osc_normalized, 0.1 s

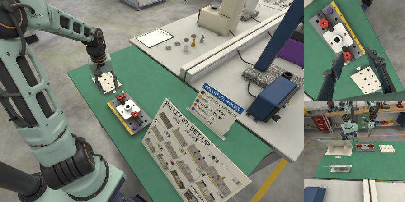R 403 198 1078, 0 0 -100, -75 66 -1, 60. Base. Camera 11 -274 1655, 56 31 -77, 47 -88 -2

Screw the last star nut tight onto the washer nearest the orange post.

done
